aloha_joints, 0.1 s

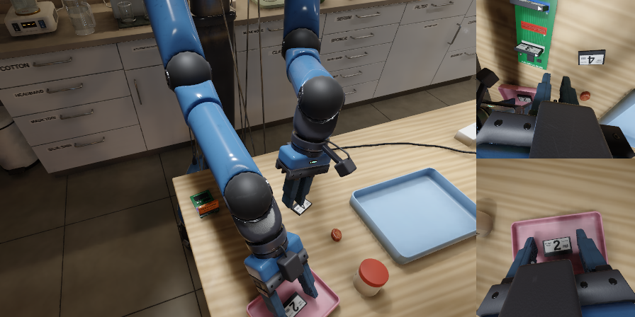R joints 1 44 43 13 -53 -23, 800 -188 889, 56 17 -81, 29 -96 0, 64. L joints -28 41 65 6 -93 -151, 630 -97 943, 16 -20 -97, 1 98 -20, 18. Torso joints 694. Camera 942 -363 1445, -65 29 -70, 41 91 0
[-0.480, 0.711, 1.141, 0.105, -1.614, -2.638, 0.19, 0.019, 0.767, 0.756, 0.231, -0.930, -0.396, 0.69, 0.694]

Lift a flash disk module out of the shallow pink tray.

[-0.480, 0.711, 1.142, 0.105, -1.615, -2.638, 0.19, 0.019, 0.774, 0.726, 0.234, -0.907, -0.403, 0.64, 0.694]
